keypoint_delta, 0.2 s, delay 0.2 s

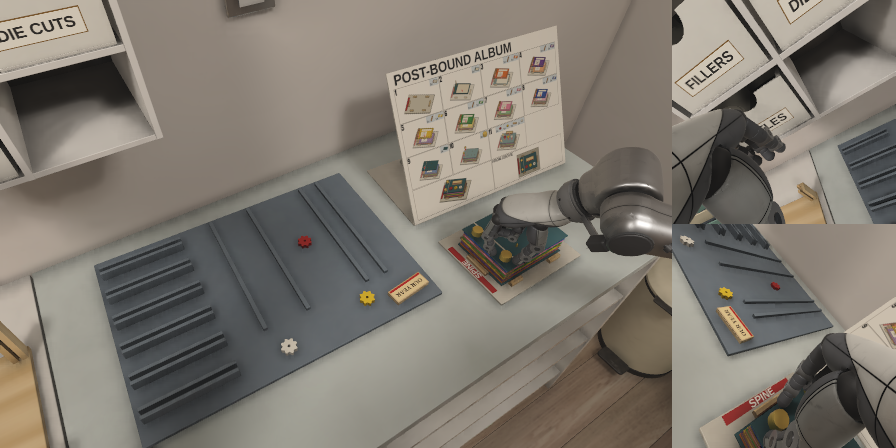R 295 625 501, 1 100 0, -87 1 50, 15, tips 15 28 134, 17 72 135, 7 47 72, -11 45 64. L -336 307 265, 0 100 0, 65 0 -76, 104, tips 9 10 133, 25 -112 135, 7 -113 135, -11 -113 131. Base. Camera 1473, 0 74 67, 100 0 0

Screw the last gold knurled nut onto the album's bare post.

R503500501494500526496499473t500500500i500500500m500500504r500499504 L500500500 B500500500
